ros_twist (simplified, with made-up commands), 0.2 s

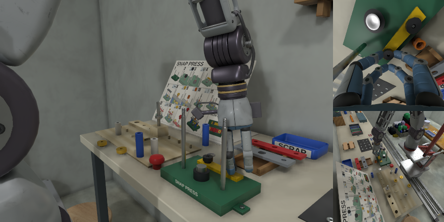R 732 -23 871, 5 -13 -99, 78 62 -4, 18, tips 18 -16 146, 18 17 145, -18 5 147, -18 -6 146. Camera 325 -316 1104, 57 79 -22, 81 -59 -2

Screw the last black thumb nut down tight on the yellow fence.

twist: {linear: {x: -0.033, y: -0.010, z: 0.000}, angular: {x: -0.12, y: -0.01, z: -1.97}}
gripper: {position: 0.003}
thumb: {thumb_x: 0.000, thumb_y: 0.000, thumb_z: 0.000}
index: {index_x: 0.000, index_y: 0.000, index_z: 0.000}
middle: {middle_x: 0.000, middle_y: 0.000, middle_z: 0.000}
ring: {ring_x: 0.000, ring_y: 0.000, ring_z: 0.000}
